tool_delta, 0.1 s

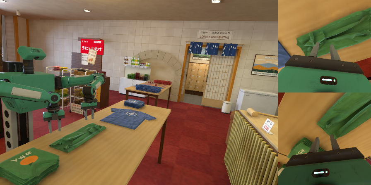R -480 472 888, 9 99 -6, 79 -4 61, 38. L -336 461 1107, 10 99 -11, -80 2 -60, 38. Base. Camera 593, 2 20 98, 100 -10 0

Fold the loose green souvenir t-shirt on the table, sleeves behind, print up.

R505495498500503518497 L509504499498499518497
